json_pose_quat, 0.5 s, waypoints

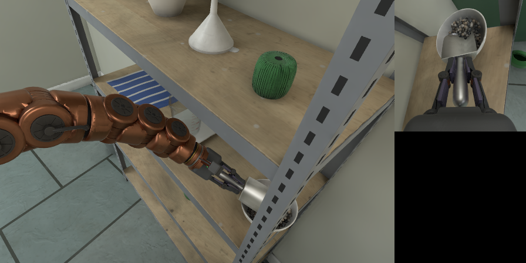R 407 -623 103, -12 -81 -57, -76 45 -47, 18. Camera 56 -535 665, 69 5 -73, 10 -99 4
{"arm": {"position": [0.407, -0.623, 0.103], "rotation": [0.243, 0.347, -0.817, 0.393], "gripper": 0.018}}

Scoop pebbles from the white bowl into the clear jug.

{"arm": {"position": [0.420, -0.616, 0.100], "rotation": [0.369, 0.442, -0.754, 0.318], "gripper": 0.000}}
